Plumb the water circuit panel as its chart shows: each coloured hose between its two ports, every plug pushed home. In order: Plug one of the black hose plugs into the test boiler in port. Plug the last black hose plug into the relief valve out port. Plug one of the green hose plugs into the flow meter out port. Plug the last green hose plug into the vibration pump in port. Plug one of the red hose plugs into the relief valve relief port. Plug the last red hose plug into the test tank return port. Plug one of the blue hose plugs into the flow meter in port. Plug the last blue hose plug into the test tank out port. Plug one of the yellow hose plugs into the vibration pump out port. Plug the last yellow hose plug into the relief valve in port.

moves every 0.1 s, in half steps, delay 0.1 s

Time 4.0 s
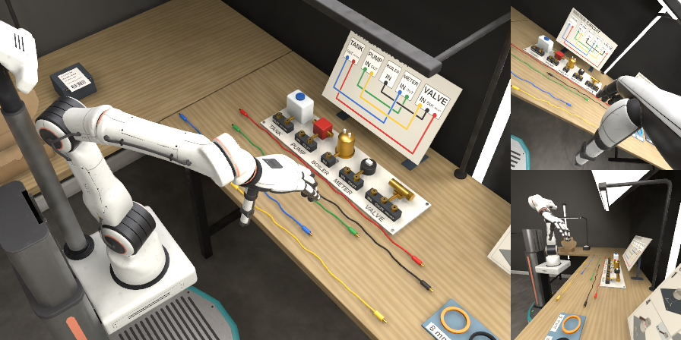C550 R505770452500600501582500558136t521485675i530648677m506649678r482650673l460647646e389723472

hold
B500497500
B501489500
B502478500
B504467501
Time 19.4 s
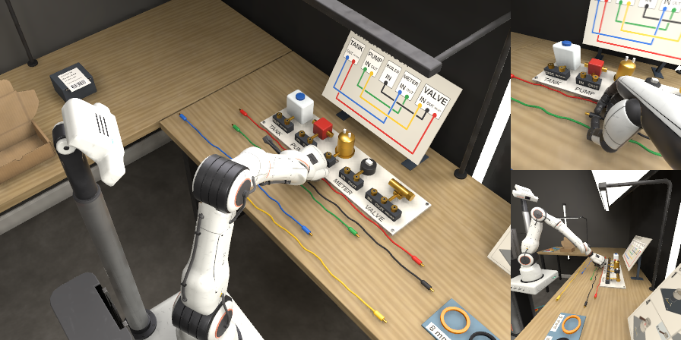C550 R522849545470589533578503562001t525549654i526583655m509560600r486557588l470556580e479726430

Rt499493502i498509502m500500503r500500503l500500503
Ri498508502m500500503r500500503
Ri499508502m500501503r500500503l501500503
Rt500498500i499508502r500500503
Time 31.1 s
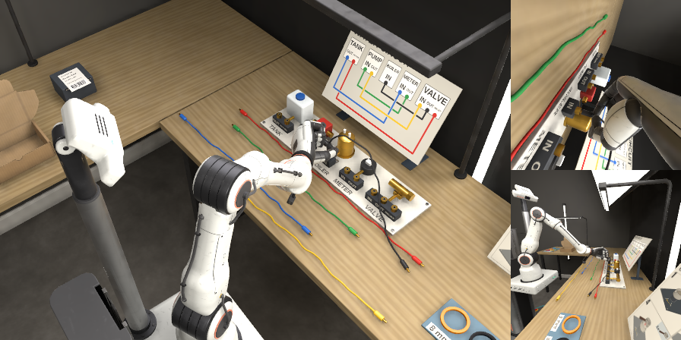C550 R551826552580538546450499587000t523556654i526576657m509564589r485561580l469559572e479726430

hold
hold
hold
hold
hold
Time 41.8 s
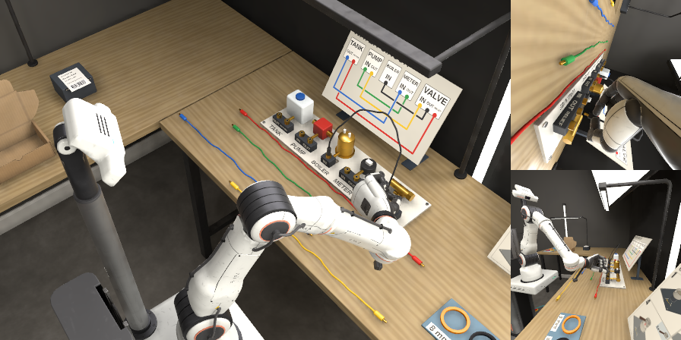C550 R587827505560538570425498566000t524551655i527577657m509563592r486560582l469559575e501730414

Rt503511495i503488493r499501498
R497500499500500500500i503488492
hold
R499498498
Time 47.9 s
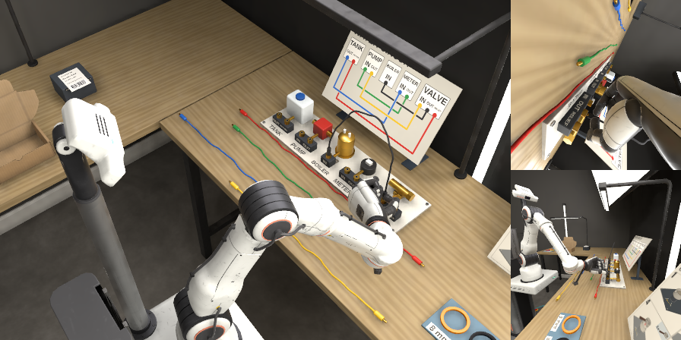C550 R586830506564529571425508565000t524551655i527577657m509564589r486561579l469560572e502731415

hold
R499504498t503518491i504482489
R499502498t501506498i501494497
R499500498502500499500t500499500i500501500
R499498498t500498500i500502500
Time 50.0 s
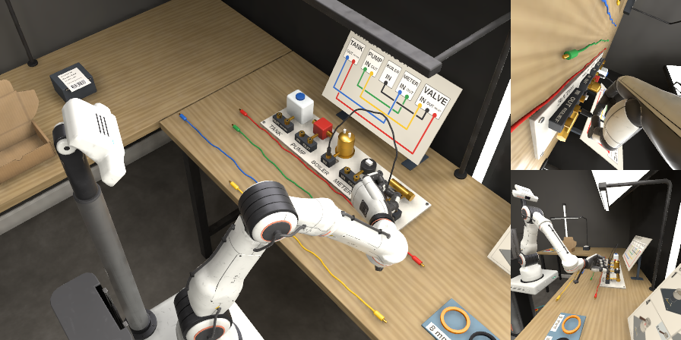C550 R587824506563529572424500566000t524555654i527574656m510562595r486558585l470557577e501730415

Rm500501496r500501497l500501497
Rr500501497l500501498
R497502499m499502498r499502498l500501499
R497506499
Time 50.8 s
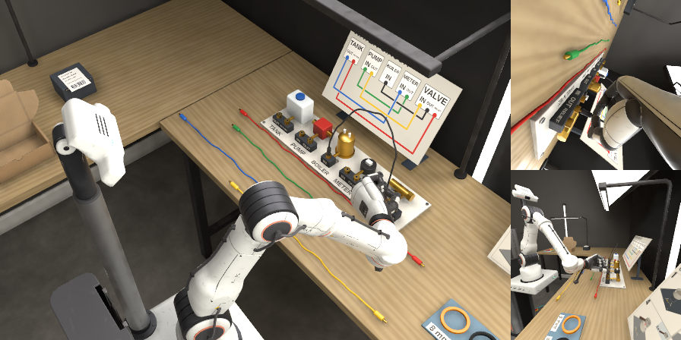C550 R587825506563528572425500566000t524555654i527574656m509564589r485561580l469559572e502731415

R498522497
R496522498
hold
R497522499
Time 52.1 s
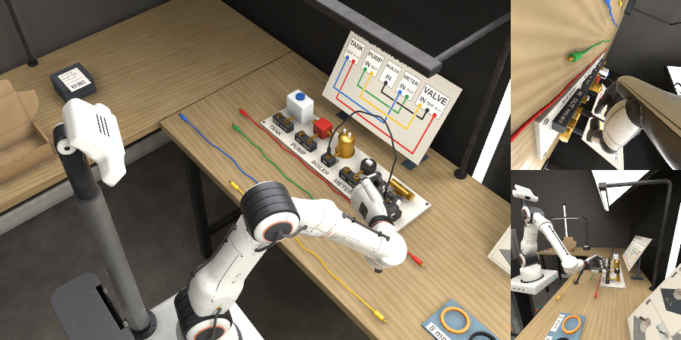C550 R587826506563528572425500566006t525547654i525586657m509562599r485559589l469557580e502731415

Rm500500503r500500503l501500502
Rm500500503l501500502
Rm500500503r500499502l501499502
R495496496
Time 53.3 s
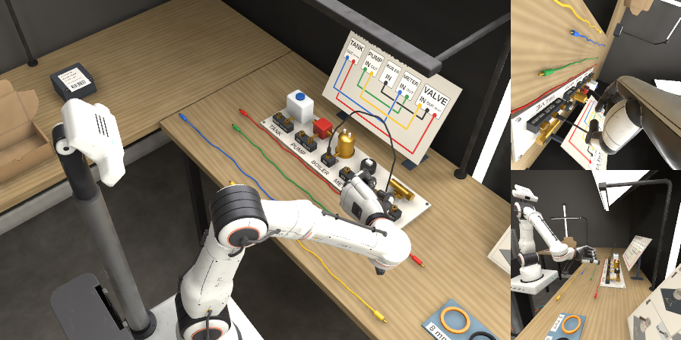C550 R574808494548535581413505549009t524545654i525589657m509562606r486557594l469556585e487724407

R459482502447444504500
R463504508443450502500
R468518513441454499500
R472526512437458496500
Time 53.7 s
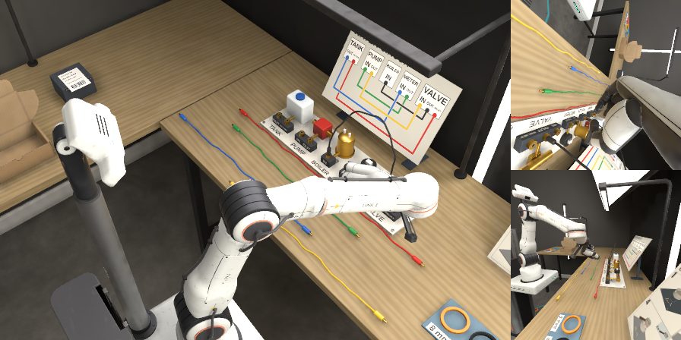C550 R563808494512571569401516501009t524545654i525589657m509562606r486557594l469556585e494727415

R478534511435464493500
R485538509434468488500
R488540507432470485500
R491542508432472481500
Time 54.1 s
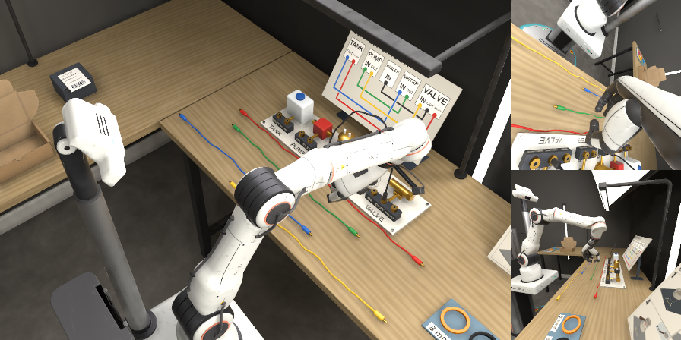C550 R559816493505594535406516471009t525545654i525589657m509562606r486557594l469556585e500732425

R492546507433476478500
R494550506433478475500
R496556505434478472500
R496558505442478474500
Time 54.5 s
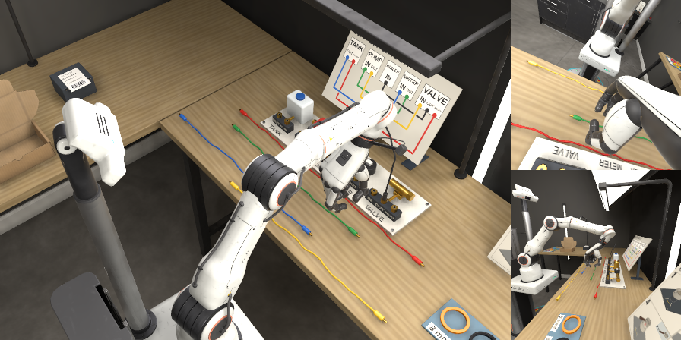C550 R559829492523596482418509444009t525545654i525589657m509562606r486557594l469556585e503745449

R497554502463486485500
R498544501484496496500
R501524497
R499506498500498500500
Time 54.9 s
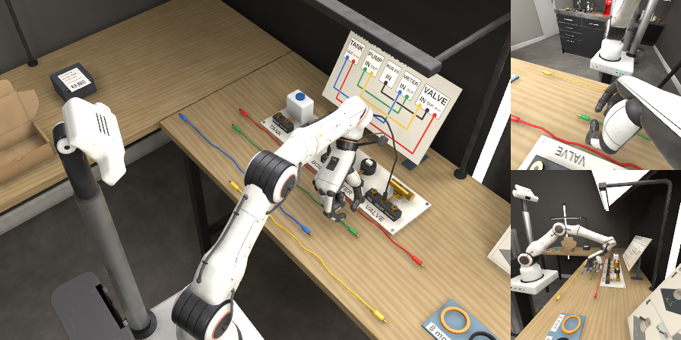C550 R559838491530589466422503438009t524545654i525589657m509562606r486557594l469556585e503753457

hold
hold
hold
hold
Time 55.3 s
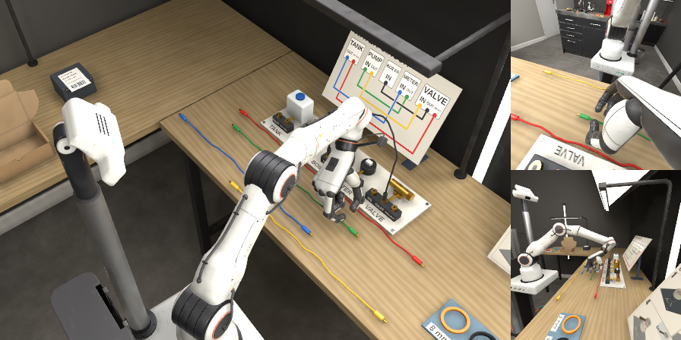C550 R559838492531589467422504437009t524545654i525589657m509562606r486557594l469556585e503753457

R501500497
hold
hold
hold
R504508484
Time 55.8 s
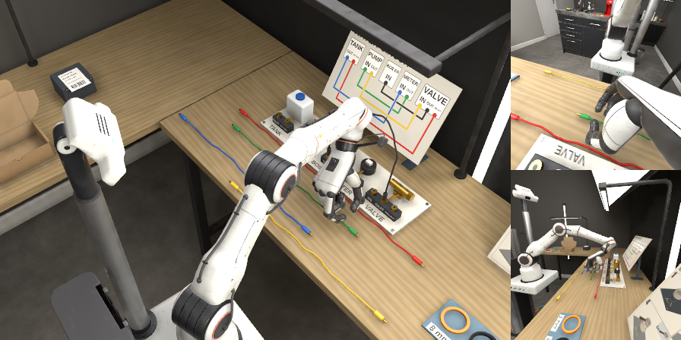C550 R559838491531589467422504437009t524545654i525589657m509562606r486557594l469556585e503753457

R507518470
R508522467
R507520473500500500500
R505520478
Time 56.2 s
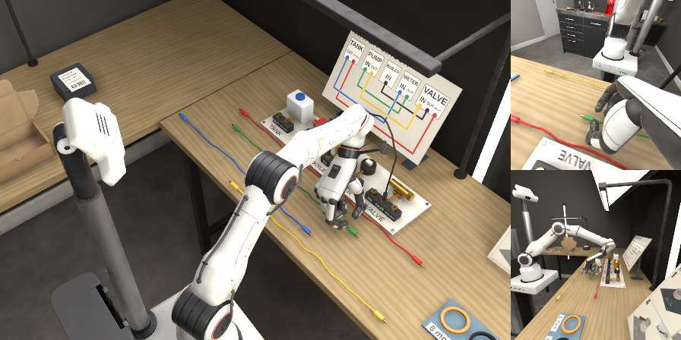C550 R560842486531589467422504437009t524545654i525589657m509562606r486557594l469556585e504751455

R502520485
R499520491500500500500
R500518496
R499514498
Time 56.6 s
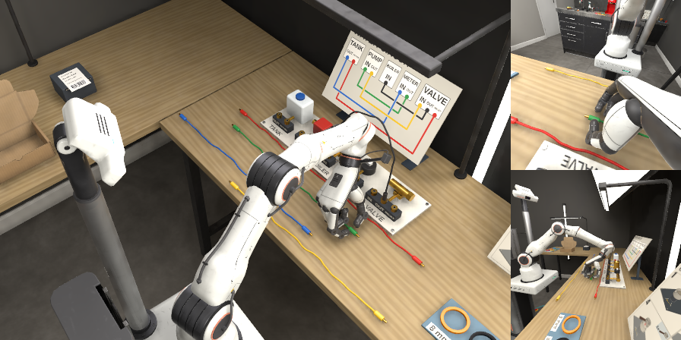C550 R561847484531589466422503437009t524545654i525589657m509562606r486557594l469556585e505752455

R499510498
hold
R499504498
hold
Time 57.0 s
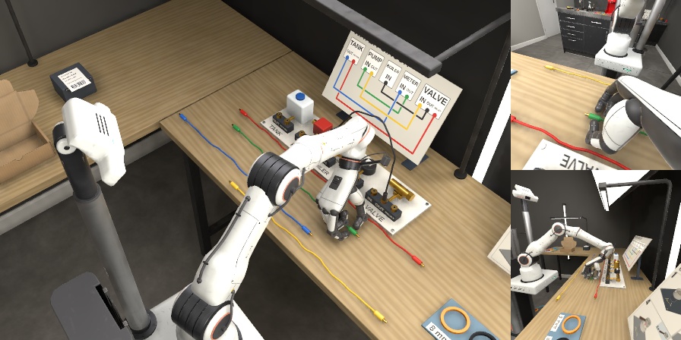C550 R561849484531589466422503437009t524545654i525588656m509562606r486557594l469556585e505752455

Ri499500501
Rt500502500i500498501
Rt500505500i500496501
hold
Ri500496500
Rt500502500i500496500
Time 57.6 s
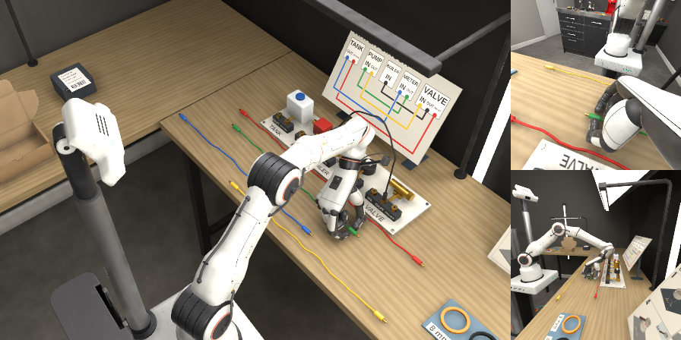C550 R561849484531589466422503437003t525549654i526585656m509562606r486557594l469556585e505753455

Rt500502500i500496500
Rt500503500i500496501
Rt499503500i500496501
Rt500503499i500497499m500500499l501500499
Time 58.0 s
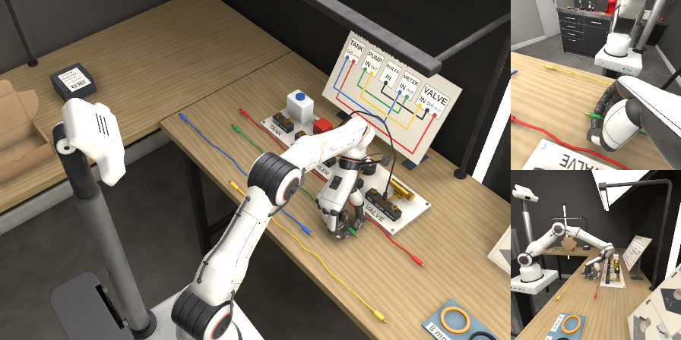C550 R561849484531589466422503437000t525551654i526581656m509562606r486557594l469556585e505753455

Rt501512493i502489493m500500496r500500497l501500497
Rt503521488i504481487m500499495r500500496l501501496
Rt503523487i504479487m500500495r500500496l501501496
Rt503523488i504478487m500500495r500500496l501501496
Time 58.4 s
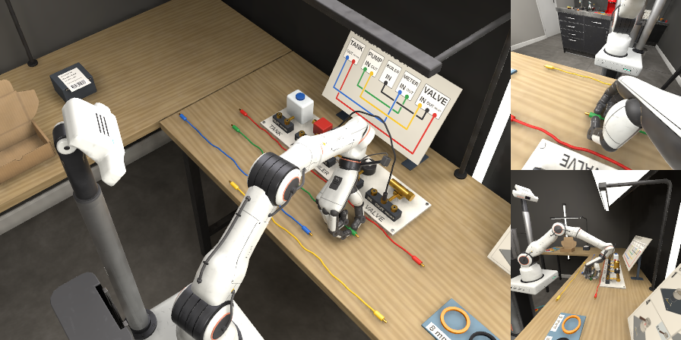C550 R561849484531589467422503437000t525554653i527580655m509561601r486557590l470556581e505753455

Rm500500496r500501496l501501497
Rm500500496r500501496l500501497
Rm500500496r500501496l500501497
Rm500500496r500501496l500501497
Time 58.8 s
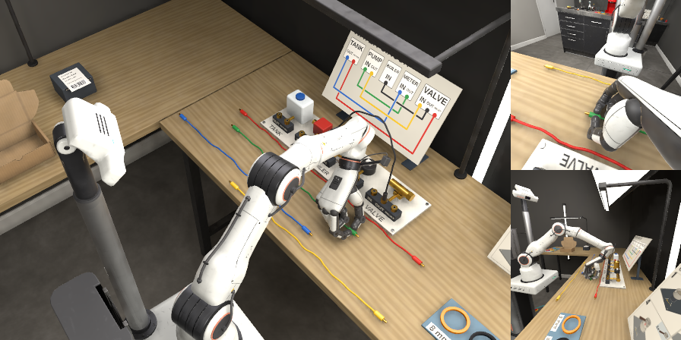C550 R561849484531589467422504437000t525554653i527579655m509562595r486558585l470558577e505752455

R499498498m500500496r500501496l500501497
R499486498502500499500
R500468496505502497500t503521488i504479487m500501497r499501497l500501498
R500444496518508499500t503517491i503483490m500501497l500501497
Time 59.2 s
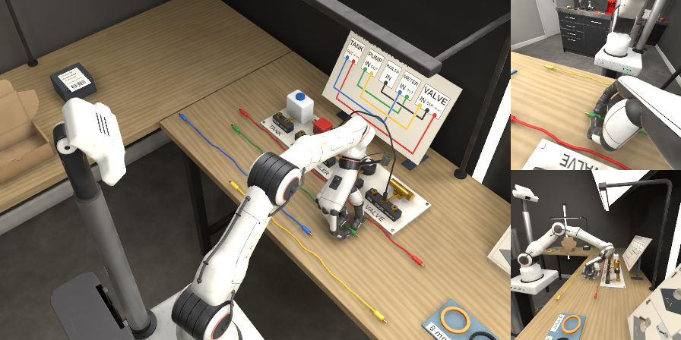C550 R561848484531589467422504437000t525554654i527579656m509562591r486559581l469559574e505752455

R500426496533514504500t502513494i502486493m500501497r500501497
R501422495547520509500m500502498r500502498
R501428495558526514500t502516492i503484491m500502500
R503434498563528515500t503518490i504482489m500501501r499502500l500500501
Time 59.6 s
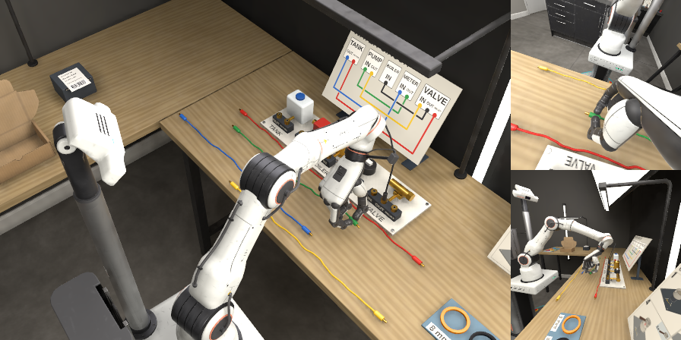C550 R561833485525596490415517451000t525554654i526579656m509564587r486560578l469560571e500738438

R503438505564526513500t503521488i504480487
R504442514566526512500t504523487i505478486r500501501
R504446521567528511500
R504454530565528510500t503525487i504476485
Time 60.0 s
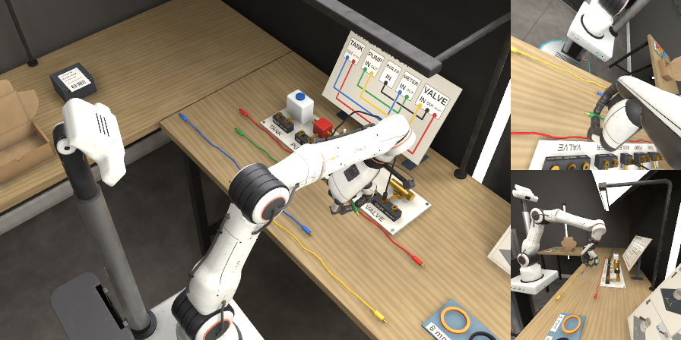C550 R561820490518593532405525480000t525554654i526579656m509565588r486562579l468560572e495729422

R504458537565528507500t504525486i505476485
R505466546564530505500
R504470553563532504500
R505476565564536501500
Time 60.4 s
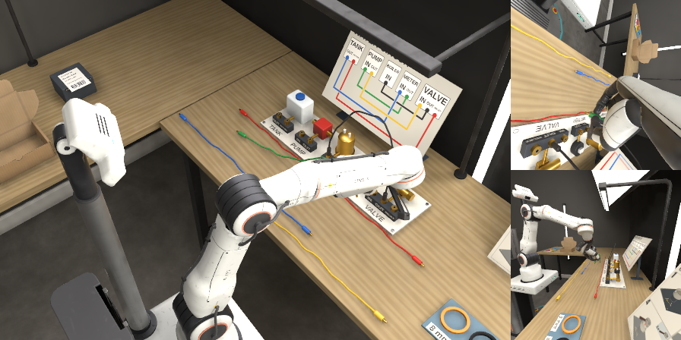C550 R562810501525570567403521514000t525554654i526579656m509565588r486562579l468560572e488725414

R507486573561540500500
R510506583552544501500
R515528587542544500500
R516564565525540503500
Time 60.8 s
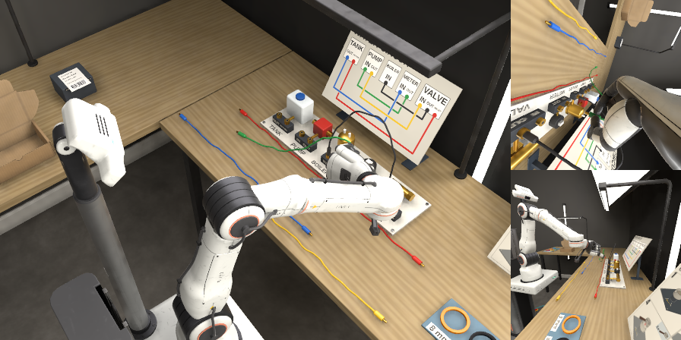C550 R566808520548540578413506550000t525554654i526579656m509565588r486562579l468560572e485724414

R517592539510532508500
R513580518502518508500
R507554508499506505500
R501526502
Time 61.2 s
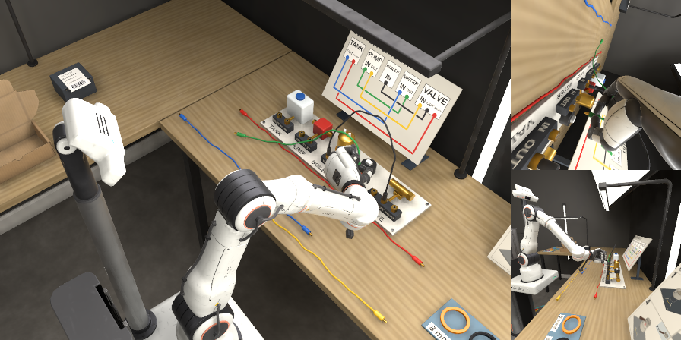C550 R570823528560538570425498566000t525554654i526579656m509565588r486562579l468560572e491727420

hold
R499500498t504523487i505477485
Rt503519490i504480488m500500499r499500499l501500499
R499498498t502515492i503484491m500501498r499501497l500501498
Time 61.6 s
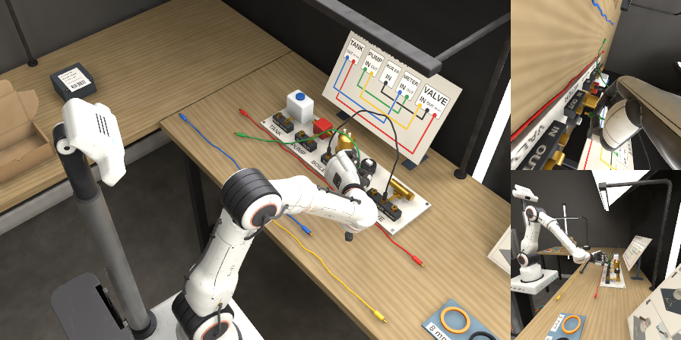C550 R570827528560539570425498566000t525554654i526579656m509565588r486562579l468560572e493728421

Rt502511495i503488494r500501498l500500499
R499502498m500499500
R497508499m500499501r500500501l501499501
R497508499502500499500
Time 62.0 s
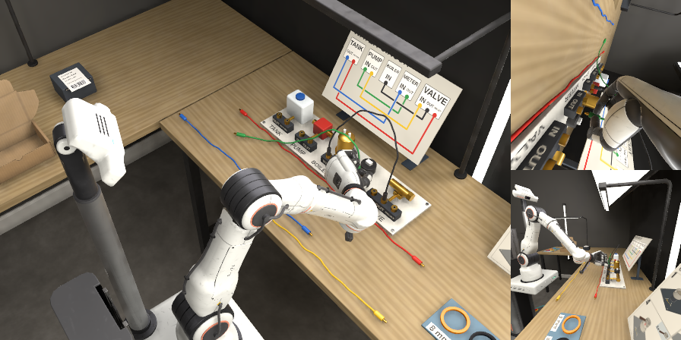C550 R570827528560539570425498566000t525554655i528579657m509565587r486562577l468560570e493728421

R496506498
R498506497
R499508498
R501512497t502514493i501485491m500500501r500499501l501500501
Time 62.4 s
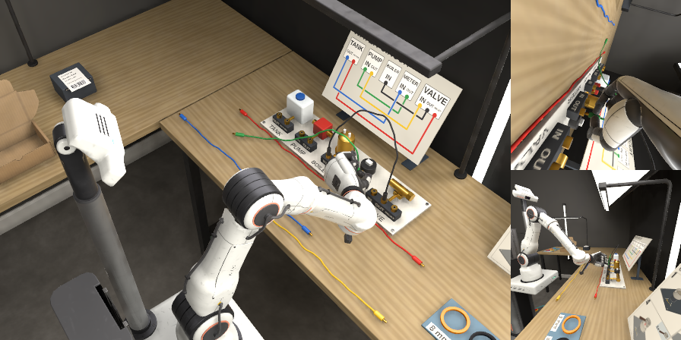C550 R570829528560538570425498566000t525554655i528579657m509564587r486562578l468560571e494729422

R501512497t503516491i502483489
R501510497t504519490i503481488
R499506498t505521488i505479486
Rt505524487i505477485
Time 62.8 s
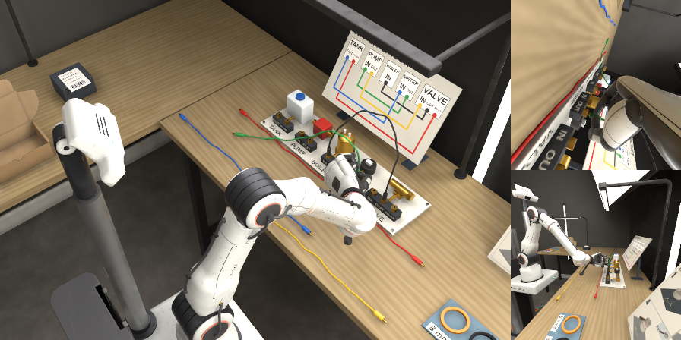C550 R570830528560538570425498566000t524554654i526579657m509564588r486561579l468560572e495729422

Rt505525486i505476484
Rt504520489i504480487
Rt501508497i501492496
R499502498t500499500i499500500
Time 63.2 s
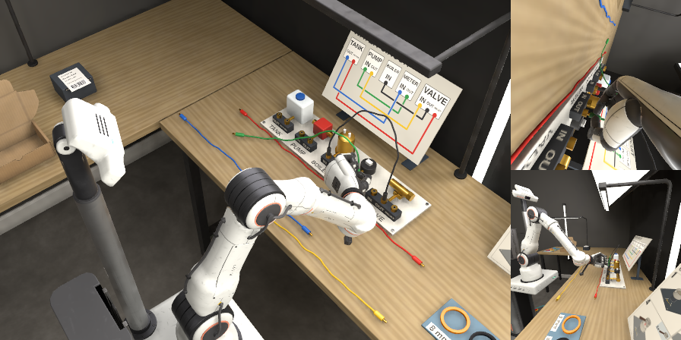C550 R570830528560538570425498566000t524554654i527579657m509564588r486561579l468560572e495729423

R499500498t500498500i499501500
Rt501498500i500502500
R502496499t500498500i500502500
R502494499t500497500i500503500
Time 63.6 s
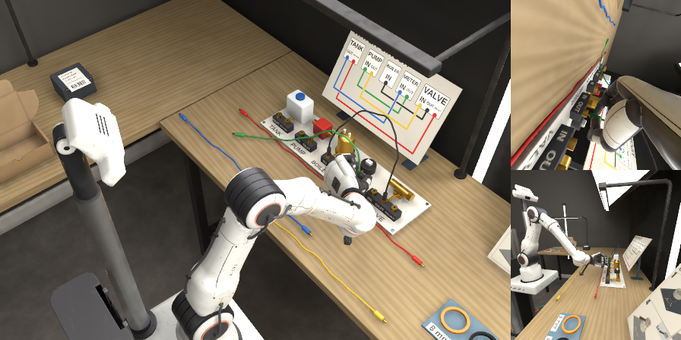C550 R570831528560539570425498566000t524552655i526581657m509564588r486561579l468560572e495729422

R500486500499500498500t500498500
R500476500498500497500t500503500i500497500m500497517r500496515l502496513
R500472500t500506500i500495500
R500476500i500494500
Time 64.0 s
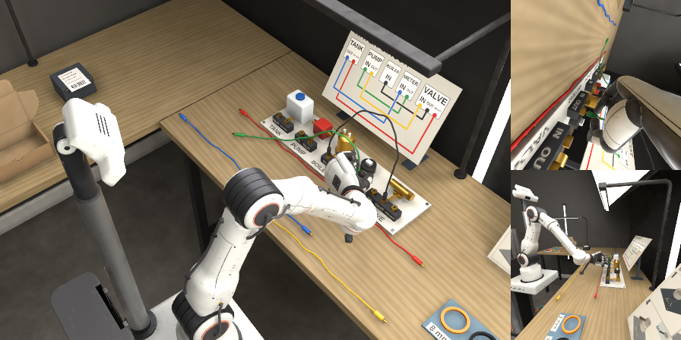C550 R570827528561538570425500566000t524552655i526582657m509561599r486557588l470556580e493728421

R500484500t501504500i501494499r500500502
Rt501503500i501494499
Rt500504500i501494499
Rt500504500i500497499
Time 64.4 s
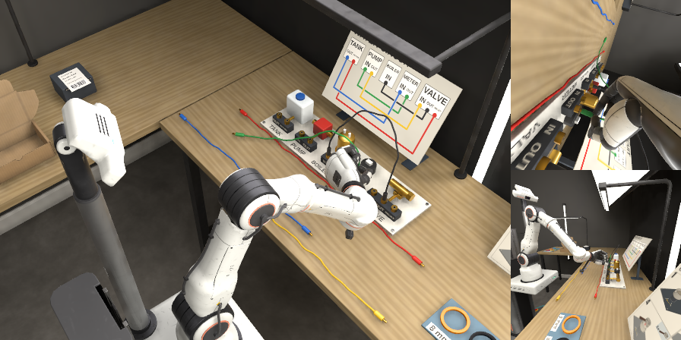C550 R570825529561538569425500566000t524556655i526577658m509561605r486557594l470556585e492728421

R499500498t500502498i500496498
Rt501506496i502492495m500501497r500501497l500500497
Rm500499495r500500496l501500496
Rm500500495r500500496
